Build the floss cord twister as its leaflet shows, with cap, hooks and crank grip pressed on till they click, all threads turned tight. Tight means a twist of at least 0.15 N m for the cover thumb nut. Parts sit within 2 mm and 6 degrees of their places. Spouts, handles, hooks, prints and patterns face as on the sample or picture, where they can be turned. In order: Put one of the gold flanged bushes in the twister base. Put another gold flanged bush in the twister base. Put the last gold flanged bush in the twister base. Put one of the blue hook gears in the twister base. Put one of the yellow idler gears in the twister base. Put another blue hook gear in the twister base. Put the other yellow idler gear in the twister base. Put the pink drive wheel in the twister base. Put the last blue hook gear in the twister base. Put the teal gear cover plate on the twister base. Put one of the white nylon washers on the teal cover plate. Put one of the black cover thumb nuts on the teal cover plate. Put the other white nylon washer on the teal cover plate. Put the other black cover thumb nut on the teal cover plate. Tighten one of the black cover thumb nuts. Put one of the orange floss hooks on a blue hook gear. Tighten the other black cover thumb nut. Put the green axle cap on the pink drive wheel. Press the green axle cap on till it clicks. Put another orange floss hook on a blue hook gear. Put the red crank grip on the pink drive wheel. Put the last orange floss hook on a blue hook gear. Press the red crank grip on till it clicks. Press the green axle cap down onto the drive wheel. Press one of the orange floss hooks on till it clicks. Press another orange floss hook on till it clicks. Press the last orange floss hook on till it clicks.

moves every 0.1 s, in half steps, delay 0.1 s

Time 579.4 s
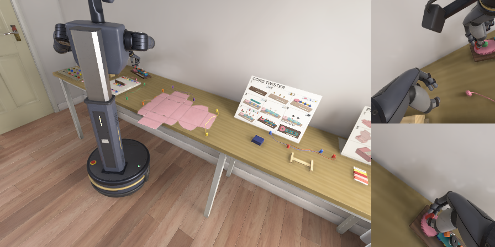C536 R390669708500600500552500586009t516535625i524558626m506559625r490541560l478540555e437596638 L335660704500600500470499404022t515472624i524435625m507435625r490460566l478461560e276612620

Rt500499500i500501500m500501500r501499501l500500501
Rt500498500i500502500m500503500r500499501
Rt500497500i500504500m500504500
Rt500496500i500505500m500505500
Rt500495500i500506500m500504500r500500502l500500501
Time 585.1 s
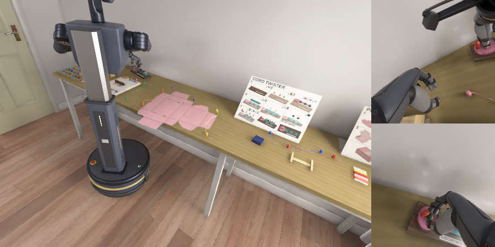C536 R394671705500600500581500558022t515529625i524565625m506565625r490541561l478540555e430601636 L335660704500600500470499404022t515472624i524435625m507435625r490460566l478461560e276612620

Rr500500502
R501496498m501501501r500500502l500500502
R501484498
R500470500r500500502
R500464500l500499501
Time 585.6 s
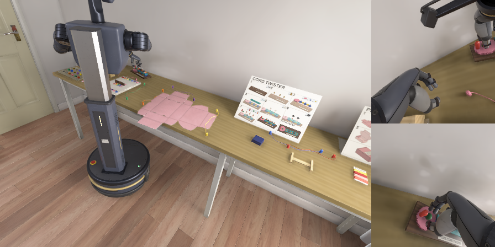C536 R394668704500600500581500558024t515528625i524566625m507567626r490541564l478540558e432600637 L335660704500600500470499404022t515472624i524435625m507435625r490460566l478461560e276612620

R500464500
R500478500r500499501l501499501
hold
hold
R501492498500496500500t500503500i499497500m500496500 L498498495
R500484494500486500500t501508498i499496499m499496498 L495496490
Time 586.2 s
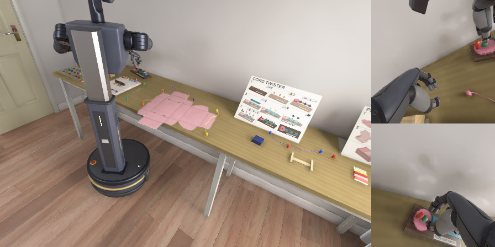C536 R393663705500600500581500558024t515528625i524566625m507567626r490540566l479539559e433597638 L335660704500600500470499404022t515472624i524435625m507435625r490460566l478461560e276612619

R496478482497468501500t500503500i500497500m500497500 L494494483
R493476467497450503500t501509498i500496499m500496499r500500499e572480501 L490492475
R494476459496436505500t500498501i500500501m500500501r500500501e586476498 L484488464
R498478459494430504500e586476492 L481484454e460486470
R503484463493430502500r500500501e582482486 L478482445e457482467
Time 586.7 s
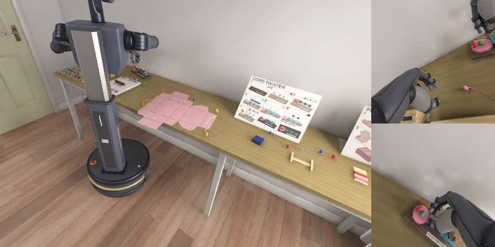C536 R392657697498600497551503586013t516534624i524562625m506562625r490540566l479539559e452592637 L332658698500600500471500404022t515472624i524435625m507435625r490460566l478461560e269610614

R507486470495430502500e575484483 L475480440
R512492479493428502500e569484481 L478478438
R518496487493428502500e563486479 L484476441
R524500498494430500500e552488481 L503478458
R530506507494430500500e543492482 L521482482
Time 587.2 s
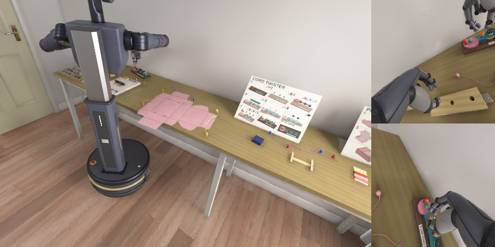C536 R395655691502600491488509599017t515531625i524563626m506563625r490540566l479539559e469588633 L327652682500600500471500404022t515472624i524435625m507435625r490460566l478461560e260606605

R532512516494430500500e531496486 L532488506
R533518521496434499500e519502490 L532496518
R523520517499446497500 L523500517501500498500
R513518511499462497500 L513500511
R503510503498480499500
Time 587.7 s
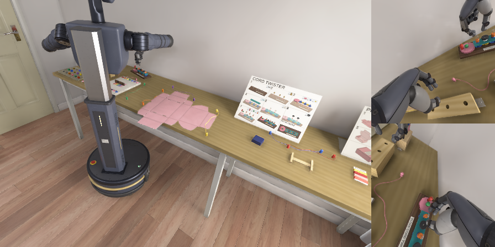C536 R403659695508599490438513577017t515531625i524563626m506563625r490540566l479539559e473589631 L334650684500600500470500404022t515472624i524435625m507435625r490460566l478461560e264607610

hold
hold
L502500501
R503500497
R506502489500508500500
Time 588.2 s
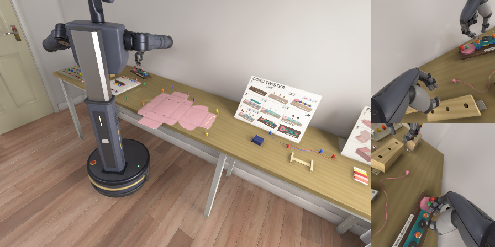C536 R403659695509599490434514574017t515531625i524563626m506563625r490540566l479539559e473590631 L335650684501600500471500404022t515472624i524435625m507435625r490460566l478461560e264608610

R508504484500514500500
R507510488500510500500 L501498498
R504516495
R500520500
R499518502
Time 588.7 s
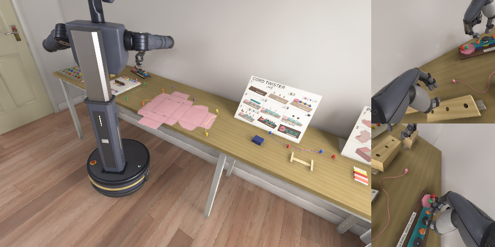C536 R405662693508599489439514578017t515531625i524563626m506563625r490540566l479539559e475591629 L335650684501600500470500404022t515472624i524435625m507435625r490460566l478461560e264608610

R500518500
R501516498
R501518498
R501518498
R503524497
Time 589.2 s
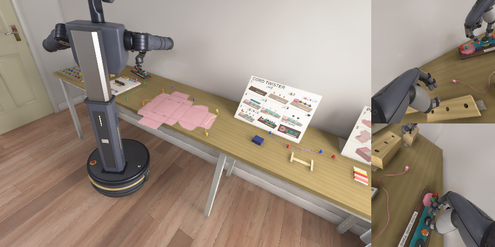C536 R404665693508599490439513578016t515531625i523561625m506562625r490540566l479539559e474593629 L335650684501600500470500404022t515472624i524435625m507435625r490460566l478461560e264607610

R503530497i501503500
R506536496e492508504
R508540495i501506502m501504502
R509540493i501508503
Ri502510504m501507503
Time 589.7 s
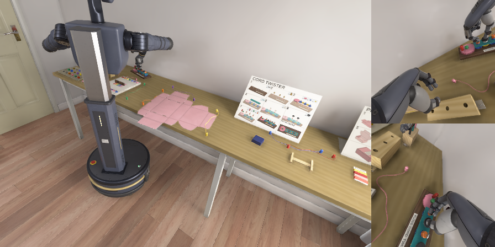C536 R403666694507599492438511578012t515531625i523557623m506558623r490540566l479539559e473593630 L334650684501600500471501404022t515472624i524435625m507435625r490460566l478461560e264608610

Ri502511504
Ri502512505m500508504
Ri502514505m500509504
Ri502515505m500509504
Ri503516504m500509504
Ri503517504m500509504
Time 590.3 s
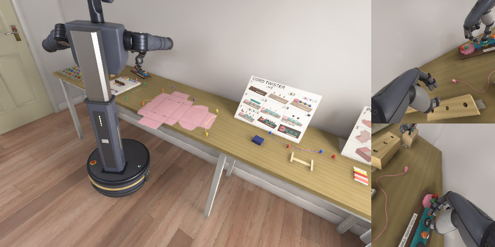C536 R404666694506599492438510578014t515531625i523558624m506561624r490540566l479539559e474593629 L335650683501600500470501404022t515472624i524435625m507435625r490460566l478461560e264608610

R509544493i503517504
R510548491i503518504m501509504
R510552491i504519504m501510504
R510558491i504520504
R510560491i504521504
Ri504522504m500511505
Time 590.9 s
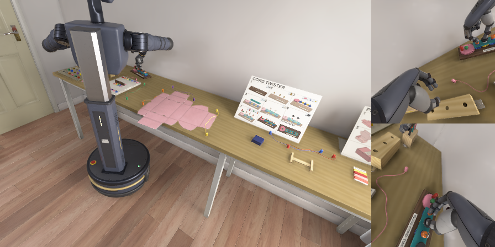C536 R404666694506600493438509578014t515531625i523558624m506561624r490540566l479539559e474593629 L335650683501600501470501404022t515472624i524435625m507435625r490460566l478461560e264608610

Ri504524504
Ri504525504m500512505
hold
R510552491i505527505m501513506
R509538493i505527504
R506522496i505527504
R503510499
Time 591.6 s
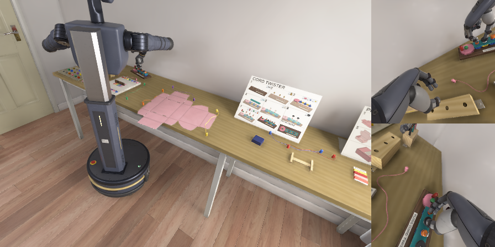C536 R404665693507599492438511578020t515531625i524565626m507566626r490540566l479539559e474593629 L335650683501600500470501404022t515472624i524435625m507435625r490460566l478461560e264608610

R500498500i504521502
R501484498i498488499m500508504
R501474498i496479498m500507503
R501470498i496480498m499497499
R507472492500498500500i498490498m499492496
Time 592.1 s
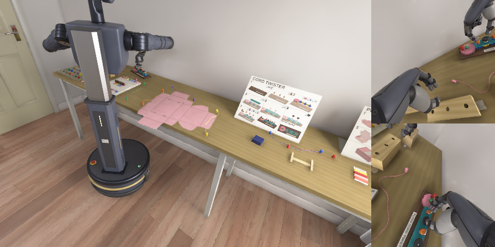C536 R404661693508599489439513578024t515531625i524566627m507572630r490540566l479539559e475590629 L335650684501600500471500404022t515472624i524435625m507435625r490460566l478461560e264608610

R523480479498494499500m500491496
R535490468498492499500m500494497
R539502463500494500500e541488475
R532510467e534496477
R517508483e518500487
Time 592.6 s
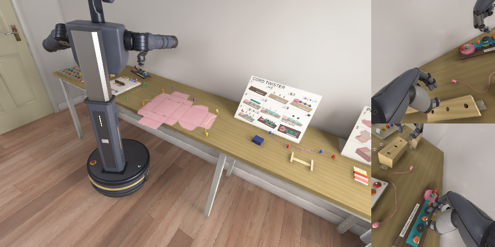C536 R412659686509599490435514575017t515531625i523563626m506563625r490540566l479539559e484587624 L335650684501600500470500404022t515472624i524435625m507435625r490460566l478461560e264607610

hold
hold
hold
R504502495500496500500
R508504490500494500500
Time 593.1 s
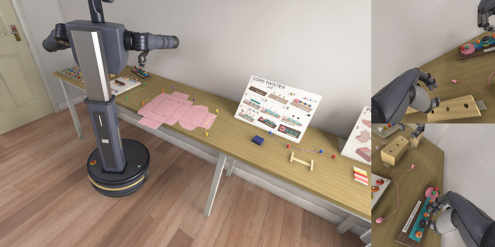C536 R413659685509599490434514574017t515531625i523563626m506563625r490540566l479539559e485588623 L335650684501600500471500404022t515472624i524435625m507435625r490460566l478461560e264607610

R505510491
R501516496500498500500
R500518500
R500518500
R500518500
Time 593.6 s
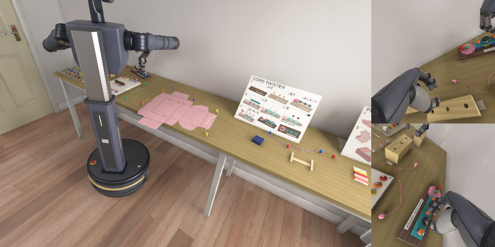C536 R414663684509599490433514573017t515531625i523563626m506563625r490540566l479539559e485589623 L335650684501600500470500404022t515472624i524435625m507435625r490460566l478461560e264607610

R501520498
R501518498
R501518498
R503522497
R505528498
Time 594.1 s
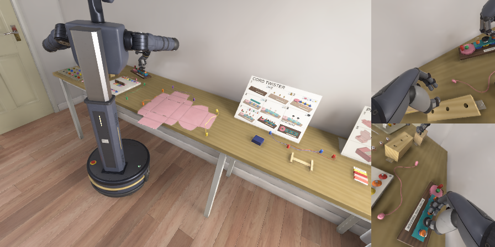C536 R413666684509599491433513573015t515531625i523560625m506561625r490540566l479539559e485591623 L335650684501600500470500404022t515472624i524435625m507435625r490460566l478461560e264607610

R506534496i501504501m500502501
R508540495
R510546491i502507503m501505502
R512550490i502509504m501507503
R512550490i502511504
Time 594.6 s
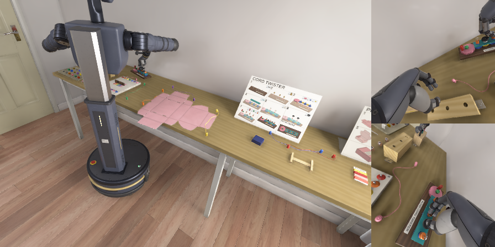C536 R413666685507599493433510573012t515530625i523556623m506558623r490540566l479539559e484592623 L334650683501600501471501404022t515472624i524435625m507435625r490460566l478461560e264607610

Ri502513505m501509504
Ri502515504m500510504
Rt499501500i503516505m500511505
Ri503518505m500512505
R515556488i503519505m501513505
R515560488i504520505m501514505
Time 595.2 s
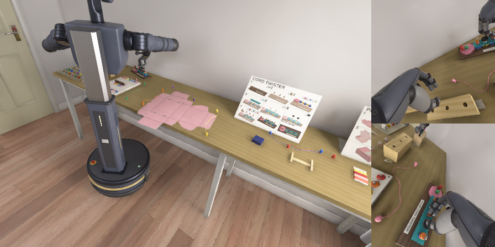C536 R413666685507599493433510573012t515531625i523556623m506559623r490540566l479539559e484593623 L334650683501600501470501404022t515472624i524435625m507435625r490460566l478461560e264607610

R515562488t499500499i504521505
Ri504522505m501515505
Ri504523505m501515506
Ri504524505m501516506
R501506509498500499500t501499500i504525505m500518506
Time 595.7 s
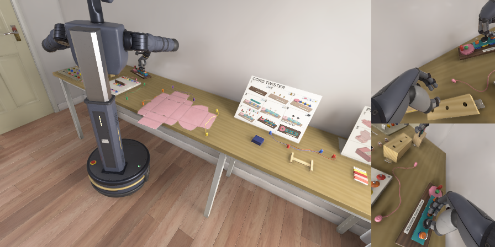C536 R413666685507600494433509573013t514531624i523557623m506560623r490540566l479539559e485593622 L334650683501600501470501404022t515472624i524435625m507435625r490460566l478461560e264607610

Ri505526505
Ri503514502m500514504
Ri500502500m500499500
Rt500500501i499501500m500498500
R500510500i499498500m500495500
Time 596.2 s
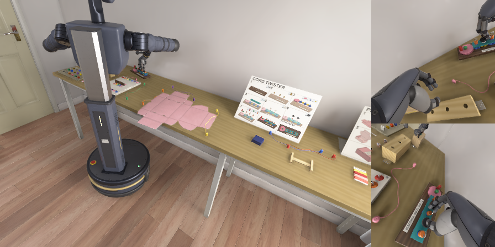C536 R413666686506600494432508573028t515530624i526572627m506572628r490540566l479539559e485593622 L335650684501600500470500404022t515472624i524435625m507435625r490460566l478461560e264607610

R502502501498500499500i499497499m500495499
R503492499i499497500m500496499
R500480500i499496499m500496498
R500476500i499495499
R500478500m500498499
